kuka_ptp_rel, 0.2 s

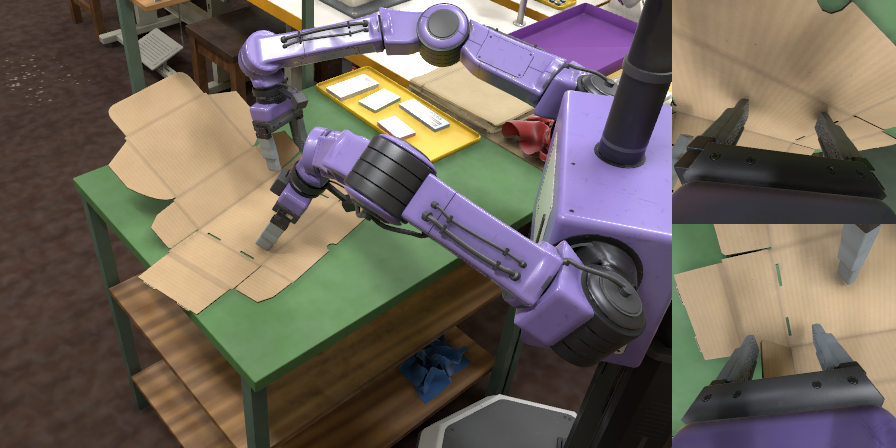R joints 107 19 48 46 -7 -109 72, 611 -228 54, -26 11 -96, 37 93 0, 76. L joints 117 -4 50 82 -69 -58 98, 579 -55 20, 47 -2 -88, 3 100 0, 94. Torso joints 594. Base. Camera 226 894 884, 18 -74 -65, -96 -26 3

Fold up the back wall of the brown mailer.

R: PTP_REL {A1 -1.55, A2 -2.15, A3 -0.06, A4 -4.53, A5 0.07, A6 -0.97, A7 -1.31}
L: GRIP(94.0)
